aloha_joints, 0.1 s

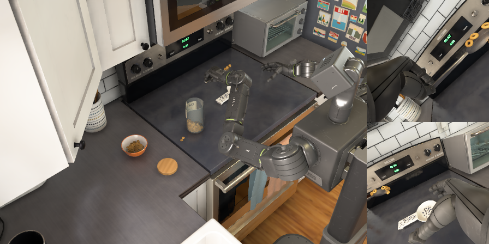R joints 53 79 -66 115 25 -22 133, 569 -285 165, 50 75 -44, 83 -56 -1, 81, tips 13 -12 102, 18 92 102, 3 94 103, -11 94 100, -23 91 83. L joints 57 -2 -49 79 -18 -74 48, 687 -32 202, 58 13 -80, -81 2 -58, 0, tips 13 -32 104, 18 -43 106, 3 -43 104, -10 -41 102, -23 -40 92. Torso joints 784. Camera -360 982 1293, 57 -46 -68, -66 -75 -4
[0.998, -0.040, -0.851, 1.376, -0.307, -1.298, 0.834, 0.00, 0.013, -0.032, 0.104, 0.018, -0.043, 0.106, 0.003, -0.043, 0.104, -0.010, -0.041, 0.102, -0.023, -0.040, 0.092, 0.921, 1.383, -1.153, 2.004, 0.431, -0.380, 2.319, 1.00, 0.013, -0.012, 0.102, 0.018, 0.092, 0.102, 0.003, 0.094, 0.103, -0.011, 0.094, 0.100, -0.023, 0.091, 0.083, 0.784]

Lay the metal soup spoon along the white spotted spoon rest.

[1.080, -0.130, -1.035, 1.156, -0.290, -1.230, 1.042, 0.00, 0.014, -0.058, 0.091, 0.015, -0.021, 0.094, 0.003, -0.041, 0.103, -0.009, -0.035, 0.099, -0.023, -0.040, 0.092, 0.997, 1.526, -1.208, 1.965, 0.699, -0.346, 2.079, 1.00, 0.013, -0.011, 0.103, 0.018, 0.091, 0.103, 0.003, 0.093, 0.104, -0.011, 0.092, 0.101, -0.023, 0.090, 0.084, 0.785]
